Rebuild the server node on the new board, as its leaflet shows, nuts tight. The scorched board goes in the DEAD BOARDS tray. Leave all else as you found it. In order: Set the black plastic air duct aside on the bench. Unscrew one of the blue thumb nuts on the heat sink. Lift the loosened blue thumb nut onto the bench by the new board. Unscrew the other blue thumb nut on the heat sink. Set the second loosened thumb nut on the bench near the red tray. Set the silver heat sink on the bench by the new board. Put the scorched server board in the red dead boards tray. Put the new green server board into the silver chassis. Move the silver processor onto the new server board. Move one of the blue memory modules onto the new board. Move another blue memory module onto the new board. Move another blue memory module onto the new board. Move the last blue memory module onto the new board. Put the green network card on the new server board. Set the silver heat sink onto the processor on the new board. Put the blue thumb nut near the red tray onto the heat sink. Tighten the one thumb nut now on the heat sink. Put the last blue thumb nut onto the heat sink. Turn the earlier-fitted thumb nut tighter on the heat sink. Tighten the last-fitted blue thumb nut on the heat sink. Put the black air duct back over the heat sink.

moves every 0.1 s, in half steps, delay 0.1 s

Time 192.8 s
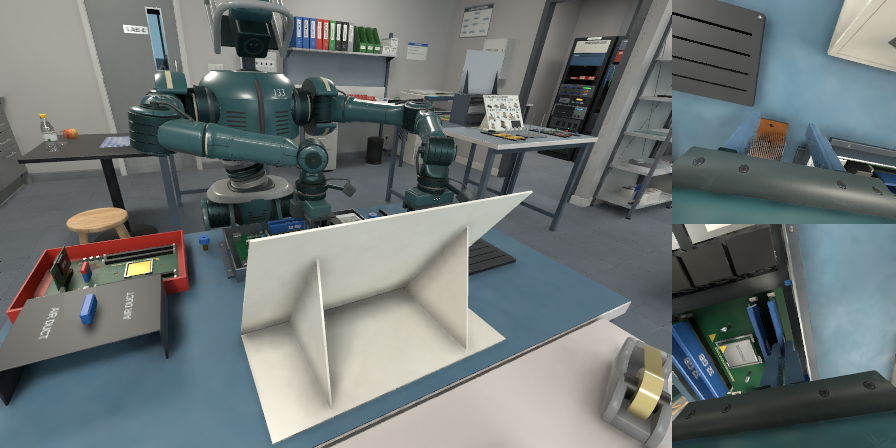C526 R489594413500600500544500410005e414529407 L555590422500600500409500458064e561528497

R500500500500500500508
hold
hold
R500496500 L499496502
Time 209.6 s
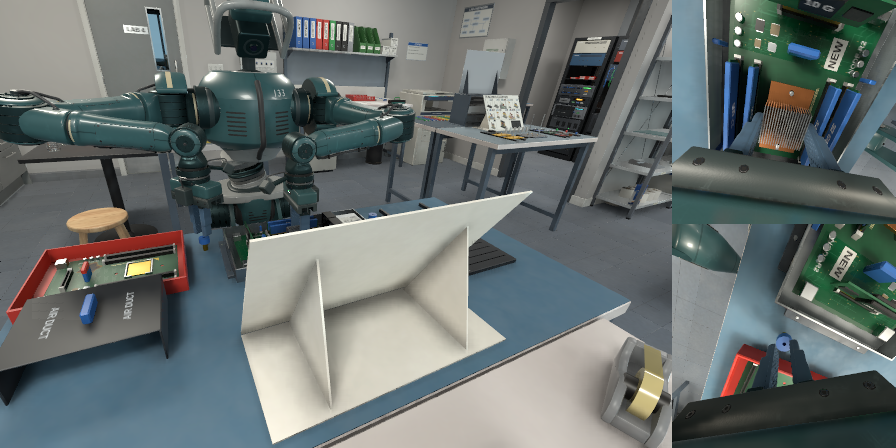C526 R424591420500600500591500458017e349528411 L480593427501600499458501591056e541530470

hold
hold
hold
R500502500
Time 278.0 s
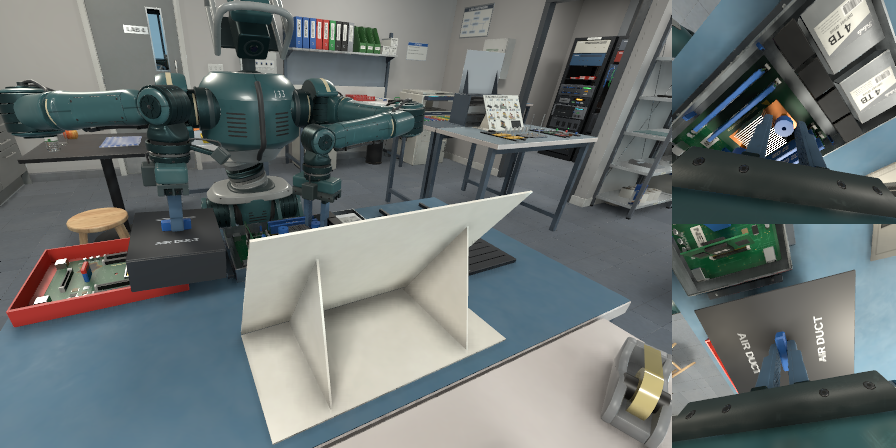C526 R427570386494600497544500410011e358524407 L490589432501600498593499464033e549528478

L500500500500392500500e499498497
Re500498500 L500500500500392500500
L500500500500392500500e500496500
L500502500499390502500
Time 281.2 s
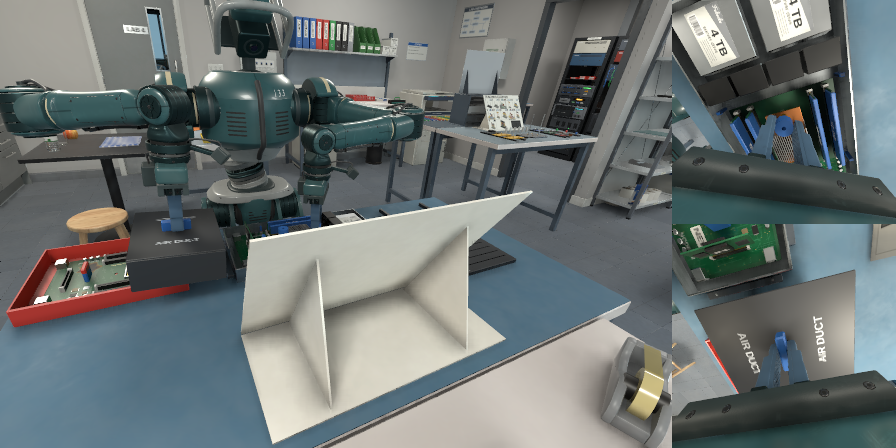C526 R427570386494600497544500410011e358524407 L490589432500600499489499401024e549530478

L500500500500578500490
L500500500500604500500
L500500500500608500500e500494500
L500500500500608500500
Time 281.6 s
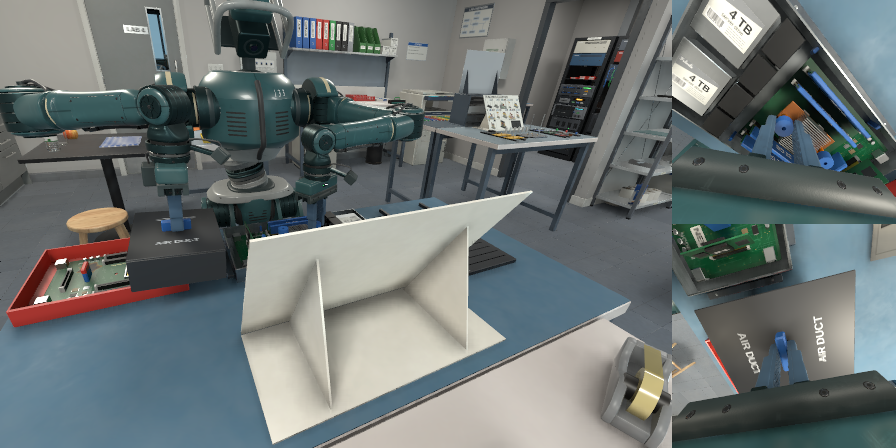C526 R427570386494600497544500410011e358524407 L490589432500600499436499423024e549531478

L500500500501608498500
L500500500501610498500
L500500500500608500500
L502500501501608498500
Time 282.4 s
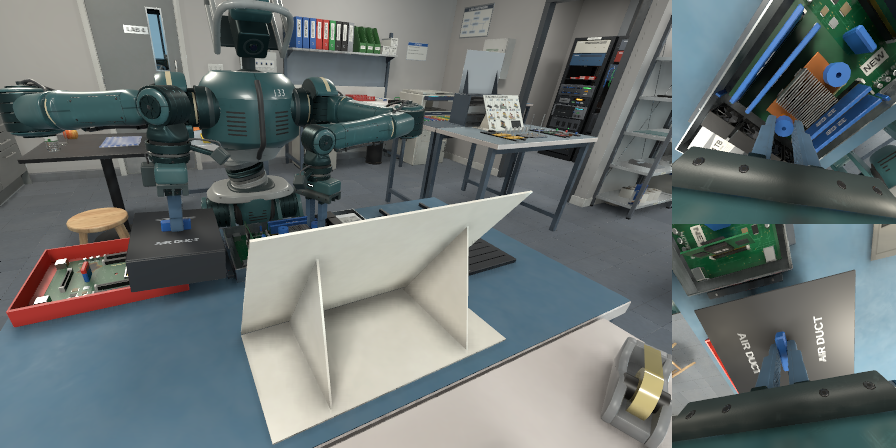C526 R427570386494600497544500410011e358524407 L490589432500600499420501560024e549529478

L502500501500608500500
L502500501500608500500
L502500501500608500500e501494498
L502500501500608500500
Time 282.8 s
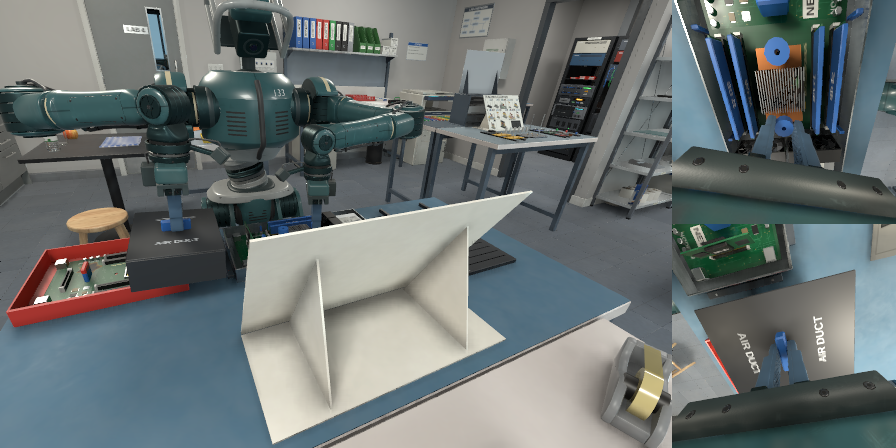C526 R427570386494600497544500410011e358524407 L490589432500600499498501600024e549529478

L502500501500608500500
L502500501500608500500
L502500501500608500500
L502500501500610500500
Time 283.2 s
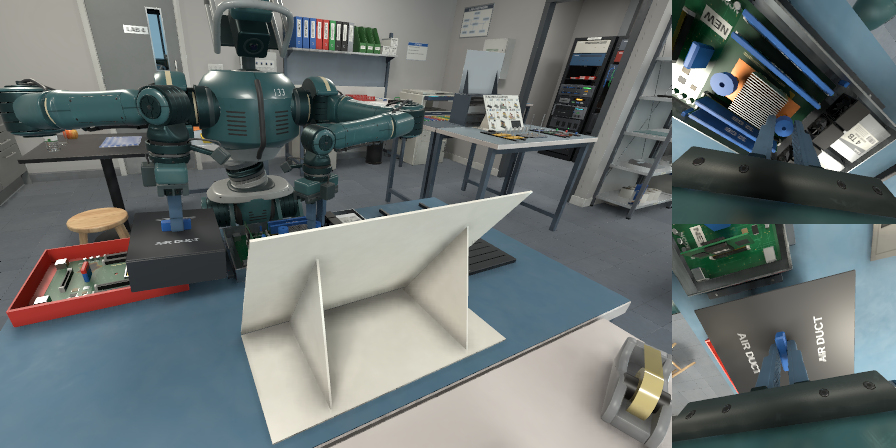C526 R427570386494600497544500410011e358523407 L490589432500600499570501571024e549528478

Re500502500 L500500500500608500500e500492500
L500500500500586500500
L500500500500496500500
hold
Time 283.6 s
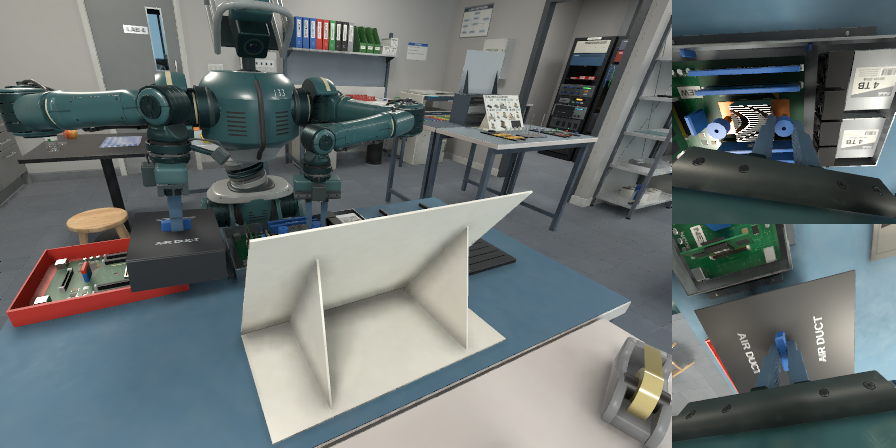C526 R427570386494600497544500410011e358524407 L490589432500600499599500516024e549528478

hold
hold
hold
L500500500500498500510
hold
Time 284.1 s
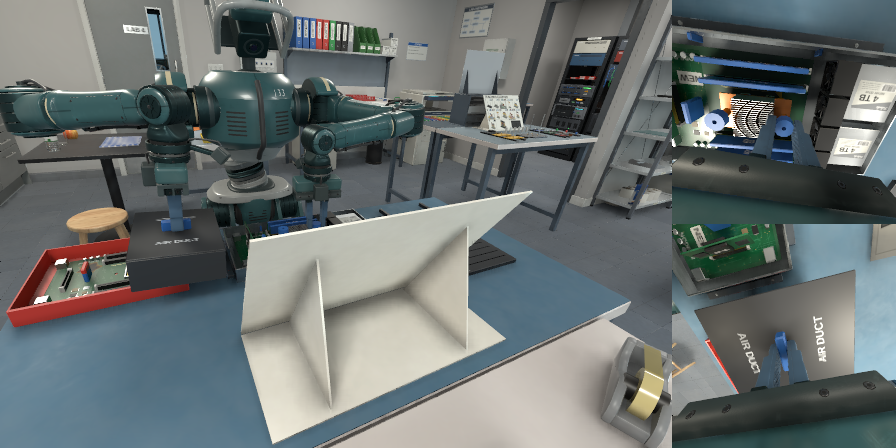C526 R427570386494600497544500410011e358524407 L490589432500600499595500531023e549528478

L500500500500500500500
hold
hold
R505498507 L500490500
R514498518 L500478500
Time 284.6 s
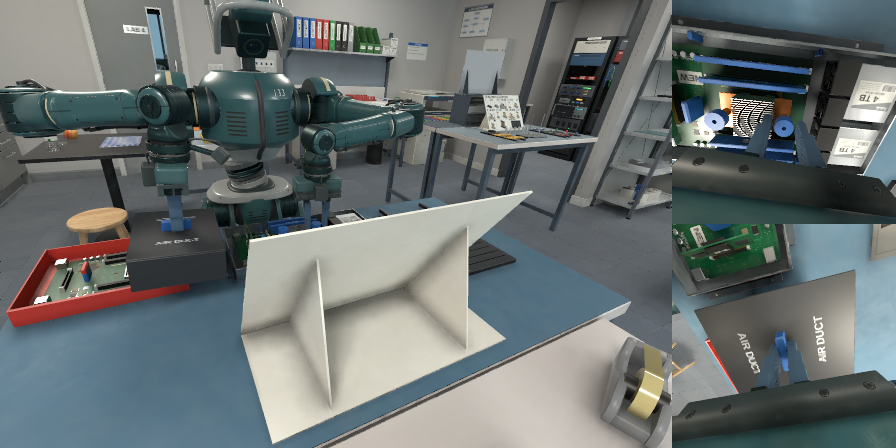C526 R427570386494600497544500410011e358524407 L490589432500600499595500531033e549528478

R525496535 L504464502
R535496551 L507454508
R550494567 L521450521500498500500
R560492578 L540452537500496500500
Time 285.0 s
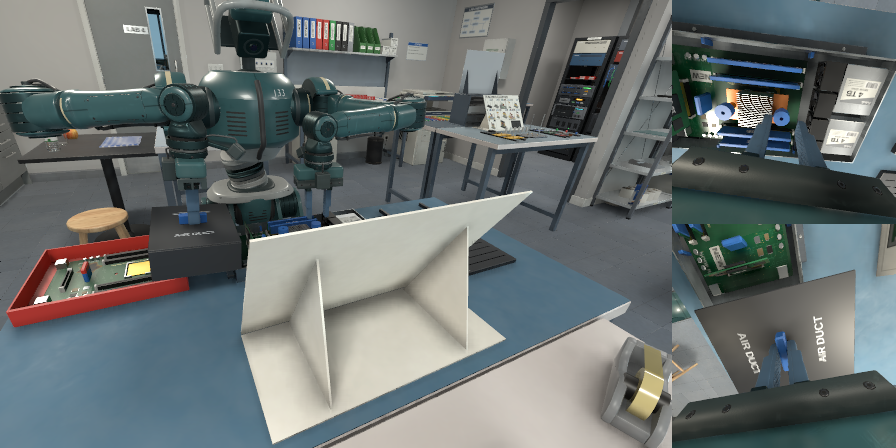C526 R434570395493600497544500410011e361523406 L491581433500600499595500531033e550524479

R567492582 L560460551502496501500
R572492581 L571466564502494501500
R579492576e587484491 L577472571502494501500
R585492568e593482496 L579476572500494500500
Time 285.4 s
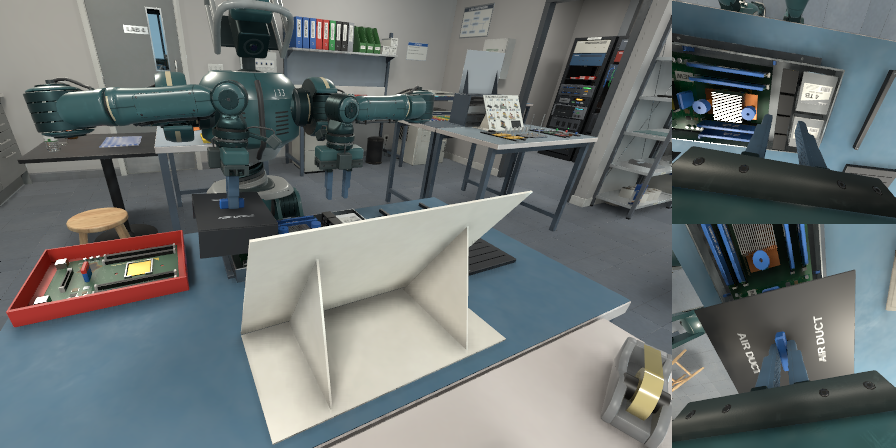C526 R448568412493600497544500410011e375522402 L505572445500600499594500535033e559521493

R590492557 L579478572500494500500
R595492551 L579476572502494501500
R594498544501500498500 L579474570502494501500
R586506537 L578476569503494499500
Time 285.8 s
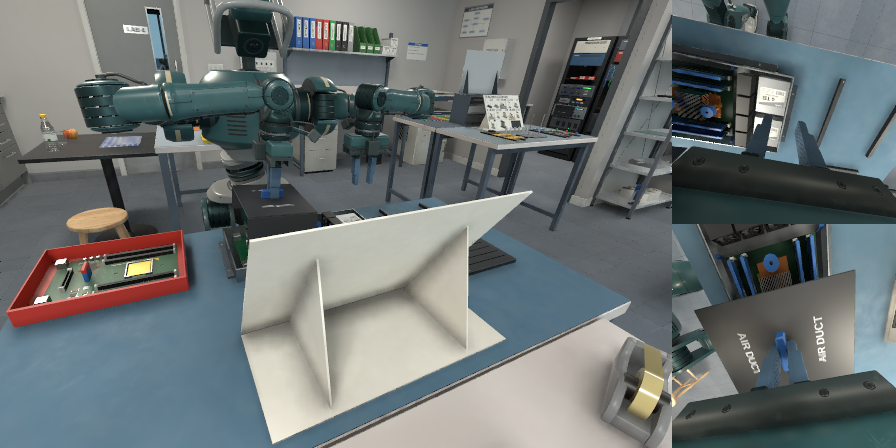C526 R468567425493600497544501410011e397519403 L522567460500600499592501539033e566521518

R567520528 L570480563503494499500
R543530517 L559484553500496500500
R522534506 L543486539
R506530501 L528490525
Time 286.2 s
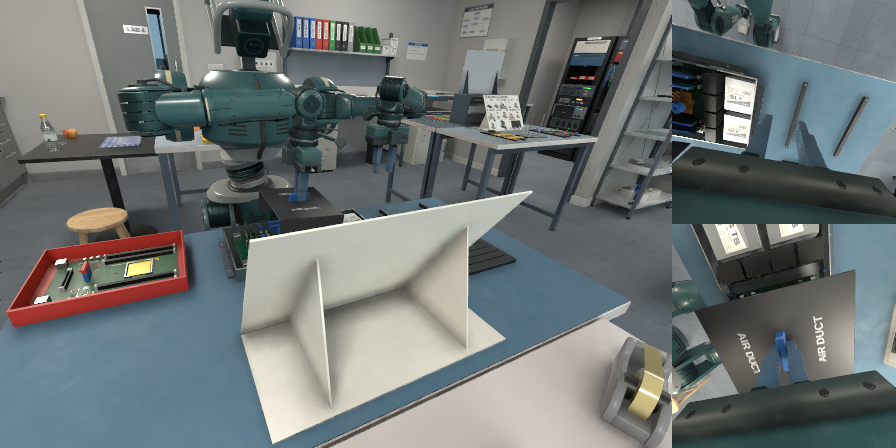C526 R481571430493600497544500410011e412520406 L537563473500600499590501543033e566524539

R500520500 L516494512
R500508500 L506498505
hold
hold
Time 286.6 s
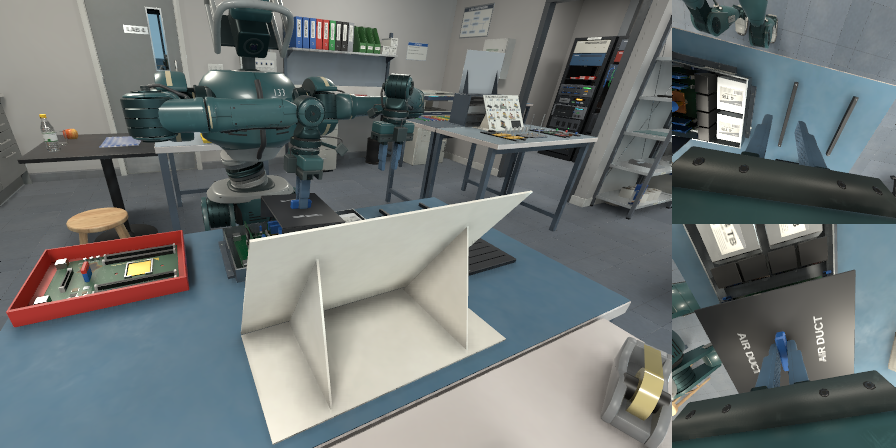C526 R481575430494600497544500410011e413523407 L539562475500600499591500542033e565524544

hold
R498502499
R499508497
R501512498
R501510498
R500510500
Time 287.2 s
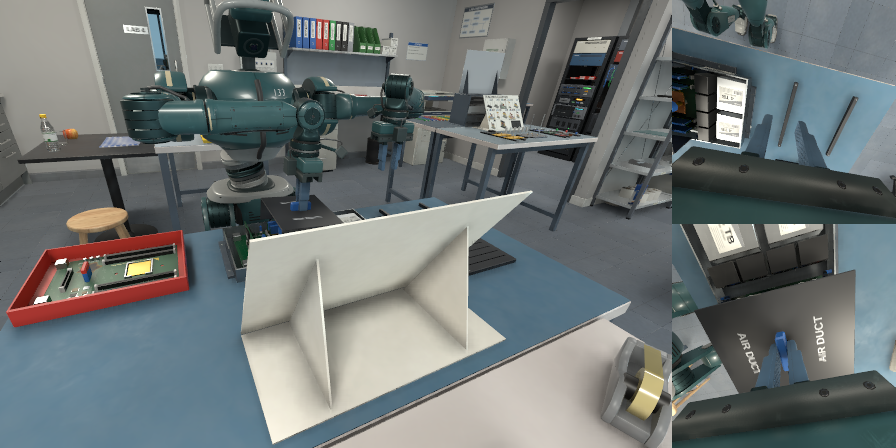C526 R481577430494600497544500410011e413524406 L539562475500600499591500542033e565524544

R500510500
R502510501
R504510502
R504508502
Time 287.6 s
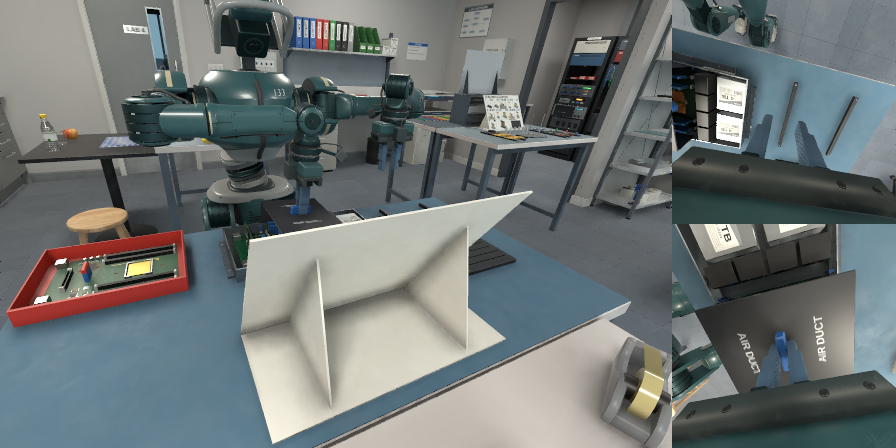C526 R481579430494600497544500410011e413525406 L539562475500600499591500543033e565524544

R502506501502500496500
R498506499503500495500
R496508498503500493500
R496508498503500493500
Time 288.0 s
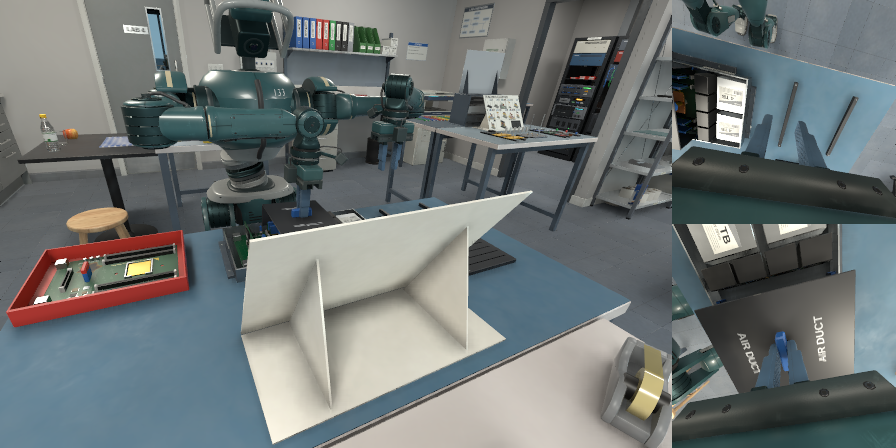C526 R482581430496600498544500410011e412526406 L539562475500600499591500542033e565524544

R496508498503500495500
R496510498
R498510499
R498508499
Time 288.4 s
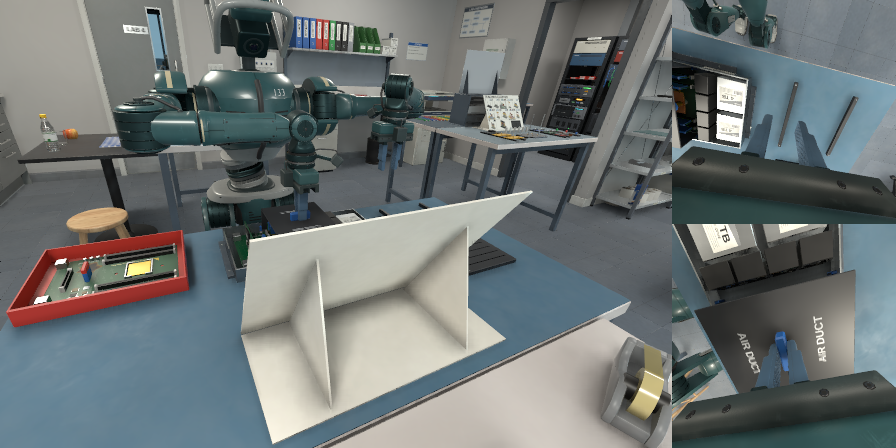C526 R481583429500600500544500410011e409528405 L539562475500600499591500542033e565524544

R498508499
R500508500
R500508500
R500506500
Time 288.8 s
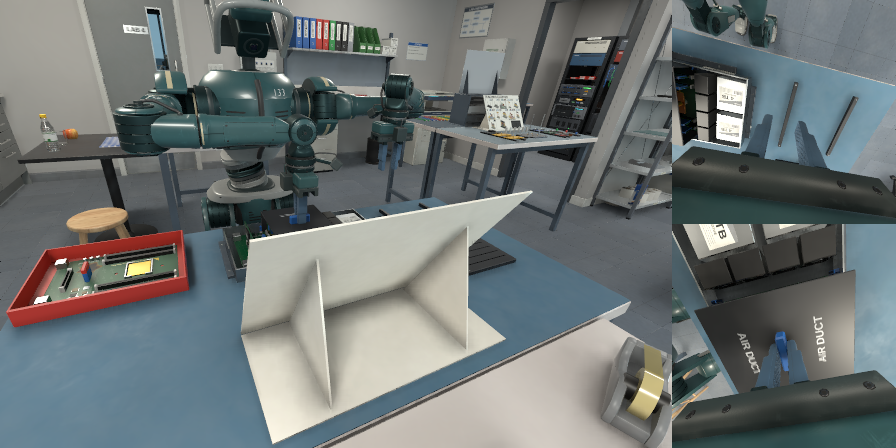C526 R481585429500600500544500410011e409529405 L539562475500600499591500543033e565524544

hold
hold
R500500500500500500500
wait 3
R500500500500500500519
hold
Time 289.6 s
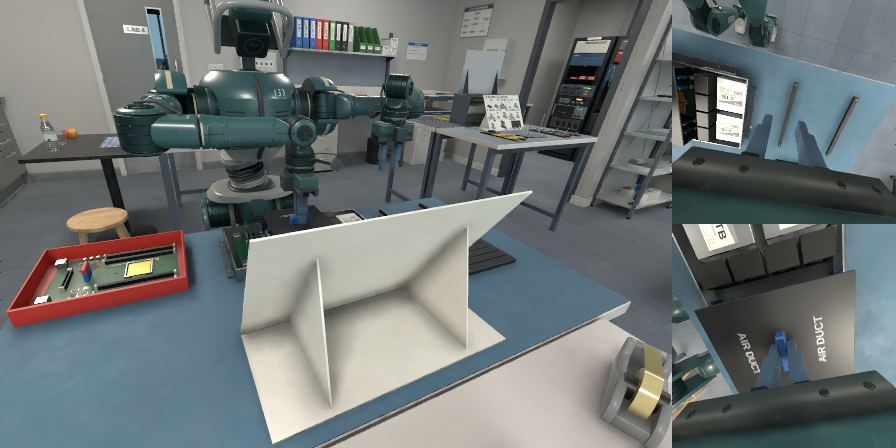C526 R481585429500600500544500410011e409529405 L539562475500600499591500543033e565524544

hold
hold
hold
R500490500
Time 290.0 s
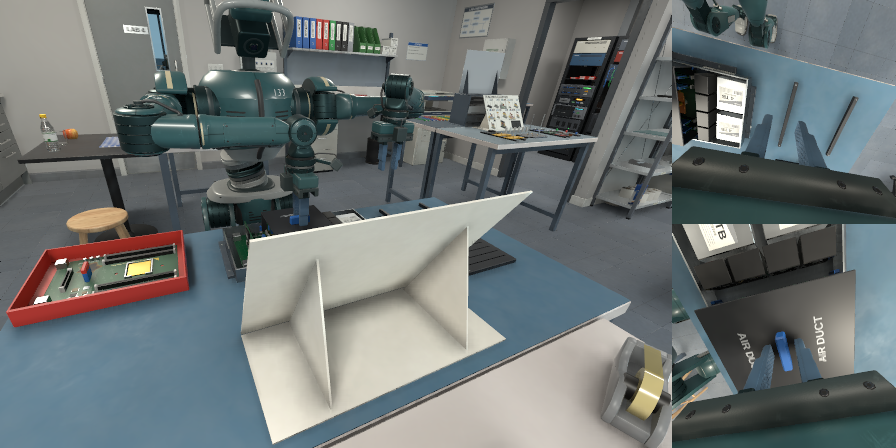C526 R481585429500600500544500410030e409529405 L539562475500600499591500543033e565524544

R498478499
R486458497
R470444497
R445438493
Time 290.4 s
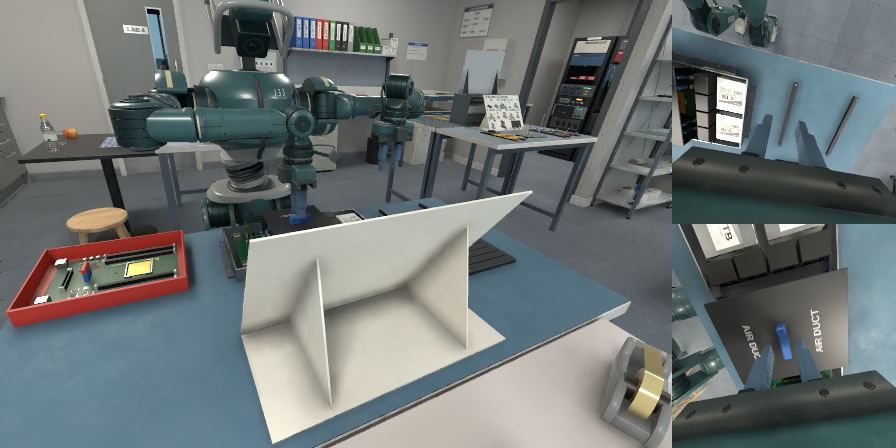C526 R479578429500600500544500410030e408527405 L539562475500600499591500543033e565524544

R421442488
R403450484
R395460482
R392466483
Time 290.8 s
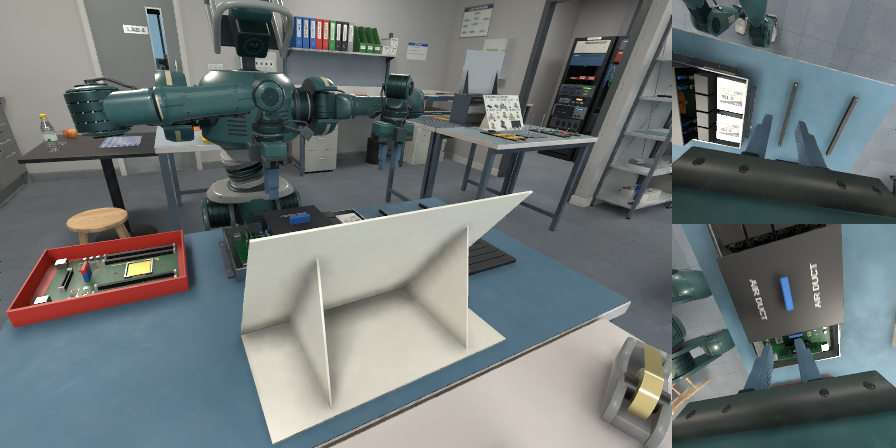C526 R461567426500600500544499410030e393521402 L539562475500600499591500542033e565524544

R390468484
R392468483
R396474485
R409488487
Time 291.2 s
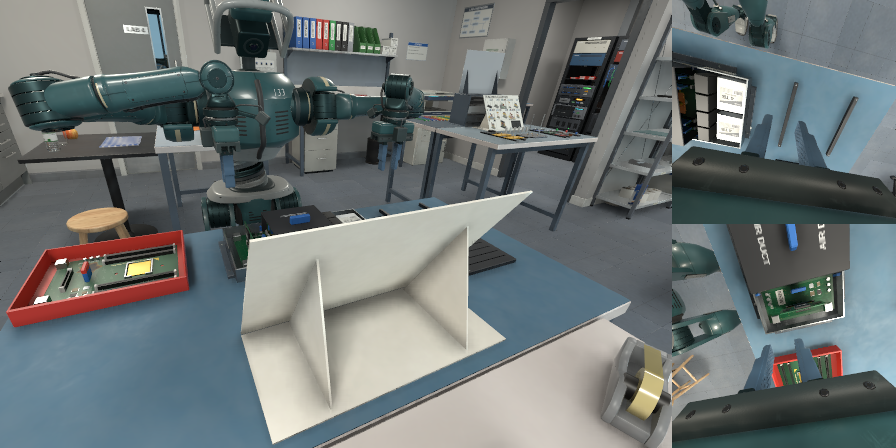C526 R438560423501600500544499410030e369520404 L539562475500600499591500543033e565524544

R424502487
R451514492
R477522498
R492516498
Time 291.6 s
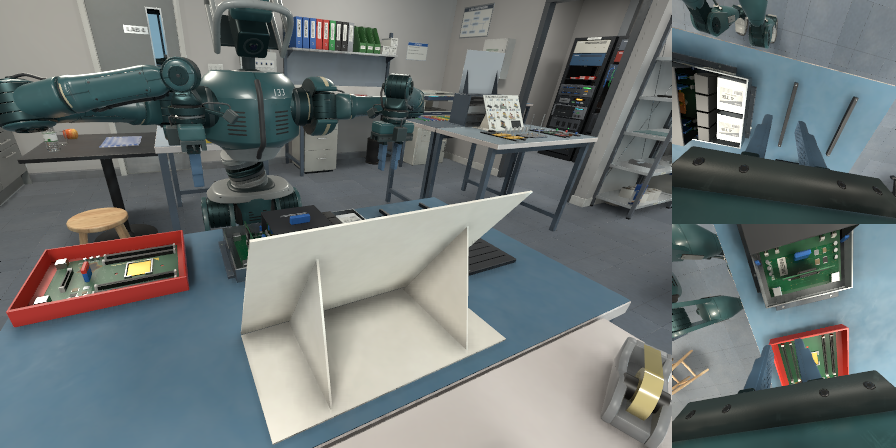C526 R425561421500600500544500410030e352522410 L539562475500600499591500543033e565524544

R498506499e495498502
Re502492501
hold
hold
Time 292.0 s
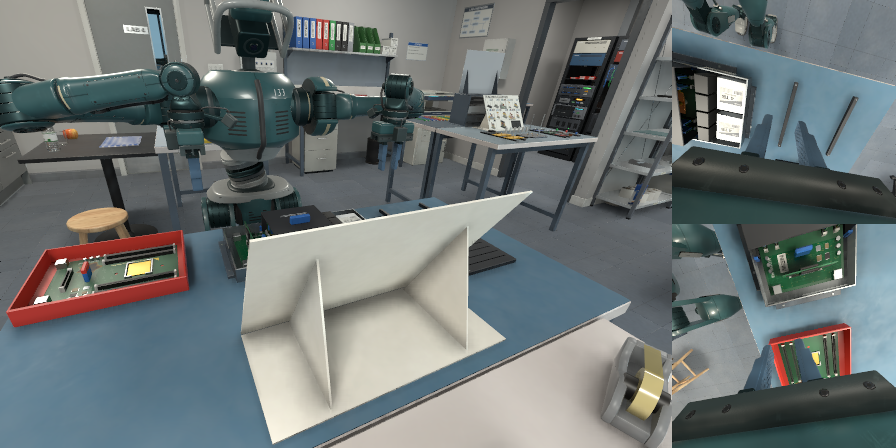C526 R424562421500600500544500410030e351522410 L539562475500600499591500543033e565524544

hold
hold
hold
hold
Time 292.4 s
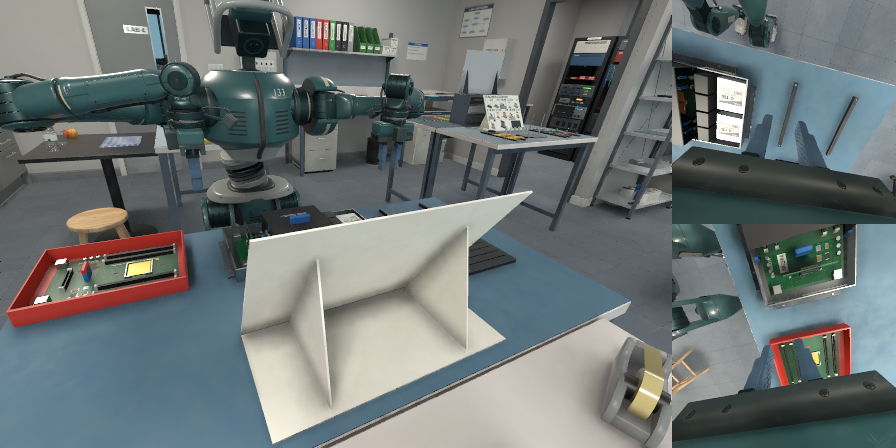C526 R424562421500600500544500410030e351522410 L539562475500600499591500542033e565524544

hold
hold
hold
hold
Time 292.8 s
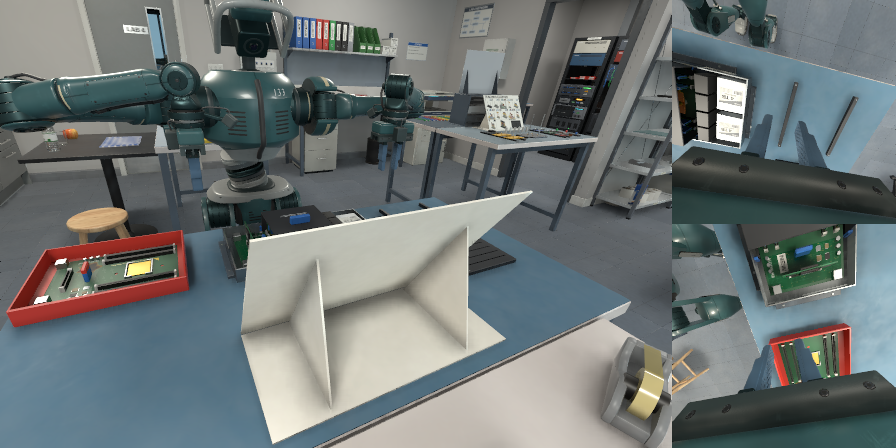C526 R424562421500600500544500410030e351522410 L539562475500600499591500542033e565524544

done
